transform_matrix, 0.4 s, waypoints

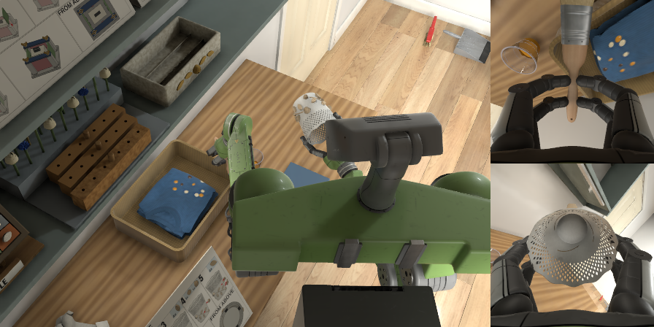R 661 -32 286, 90 42 14, 26 -75 61, 112, tips 18 -65 147, 18 63 147, -18 64 147, -18 -62 147. L 640 285 163, 31 17 -94, -47 88 0, 6, tips 19 12 130, 18 -10 130, -18 -13 130, -18 14 130. Base. Camera -527 263 1606, 62 -3 -78, 0 -100 3
right matrix: -0.360 0.259 0.896 0.661 0.508 -0.751 0.421 -0.032 0.783 0.607 0.139 0.286; gripper: 0.112; thumb: 0.018 -0.065 0.147; index: 0.018 0.063 0.147; middle: -0.018 0.064 0.147; ring: -0.018 -0.062 0.147
left matrix: -0.825 -0.472 0.312 0.640 -0.441 0.882 0.167 0.285 -0.354 0.000 -0.935 0.163; gripper: 0.006; thumb: 0.019 0.012 0.130; index: 0.018 -0.010 0.130; middle: -0.018 -0.013 0.130; ring: -0.018 0.014 0.130
base: 0.000 0.000 0.000

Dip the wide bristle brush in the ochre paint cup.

right matrix: -0.363 0.257 0.896 0.661 0.507 -0.752 0.421 -0.032 0.782 0.607 0.143 0.287; gripper: 0.097; thumb: 0.017 -0.038 0.150; index: 0.020 0.021 0.148; middle: -0.016 0.021 0.148; ring: -0.017 -0.026 0.148
left matrix: -0.617 -0.417 0.667 0.711 -0.296 0.909 0.294 0.243 -0.729 -0.016 -0.684 0.208; gripper: 0.000; thumb: 0.019 0.004 0.125; index: 0.018 0.001 0.124; middle: -0.018 0.001 0.123; ring: -0.018 -0.002 0.120
